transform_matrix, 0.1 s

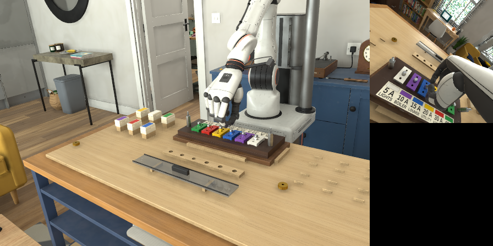R 501 84 928, 0 0 -100, 100 1 0, 0, tips 25 55 153, 26 79 154, 9 62 98, -14 58 86, -31 57 78. Base. Camera 1372 619 1358, -71 -60 -37, -62 78 -7
matrix: -0.007 1.000 0.002 0.501 1.000 0.007 -0.004 0.084 -0.004 0.001 -1.000 0.928; gripper: 0.000; thumb: 0.025 0.055 0.153; index: 0.026 0.079 0.154; middle: 0.009 0.062 0.098; ring: -0.014 0.058 0.086; little: -0.031 0.057 0.078
base: 0.000 0.000 0.000

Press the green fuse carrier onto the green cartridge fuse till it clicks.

matrix: -0.009 1.000 -0.001 0.501 1.000 0.009 -0.002 0.080 -0.002 -0.001 -1.000 0.932; gripper: 0.012; thumb: 0.024 0.043 0.155; index: 0.025 0.091 0.156; middle: 0.008 0.062 0.105; ring: -0.014 0.057 0.093; little: -0.030 0.056 0.084
